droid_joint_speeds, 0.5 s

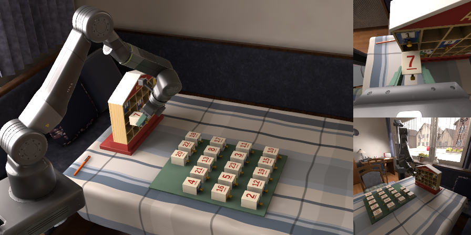R joints 7 51 74 32 75 -131, 554 -2 171, -20 54 -82, 94 34 0, 45. Torso joints 499. Base. Camera -463 -1225 1134, 60 61 -52, 69 -72 -5

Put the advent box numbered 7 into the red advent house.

[-0.06, -0.03, 0.08, 0.05, -0.06, 0.00, 0.63, 0.000, 0.000, 0.000, 0.000]
